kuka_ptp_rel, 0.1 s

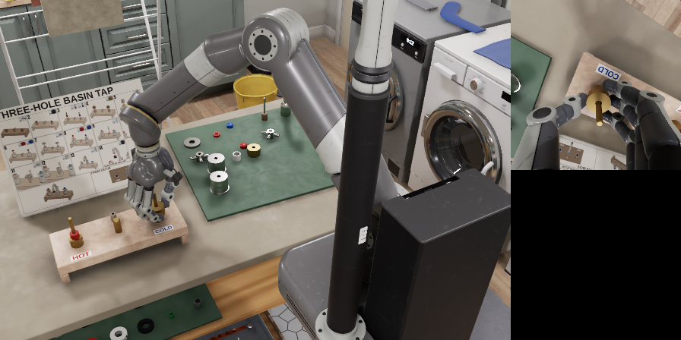R joints -18 36 19 98 -30 56 -83, 541 308 101, 1 0 -100, -37 93 0, 34, tips 0 -25 175, 30 20 176, 0 32 179, -30 20 176. Torso joints 814. Base. Camera -552 558 1054, 71 -35 -61, -45 -89 -2

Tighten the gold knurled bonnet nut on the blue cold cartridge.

PTP_REL {A1 -1.73, A2 -0.14, A3 -2.35, A4 -0.19, A5 2.01, A6 0.31, A7 9.94}
GRIP(18.8)
